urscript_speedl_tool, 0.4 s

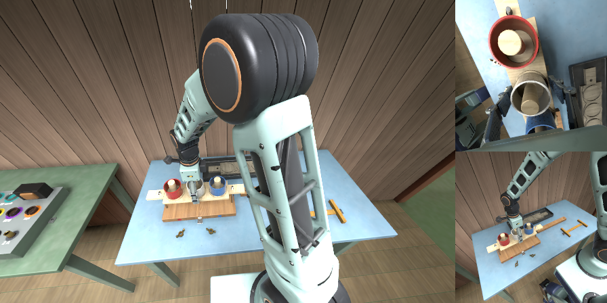R -129 570 392, -1 100 2, -9 -3 100, 85. Base. Camera 718, 0 67 74, 100 0 0

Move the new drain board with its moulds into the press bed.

speedl(in_tool([0.001, -0.004, 0.124, 0.00, 0.00, 0.00]), a=5)
rq_move(115)
set_base([0.000, 0.000, 0.000])
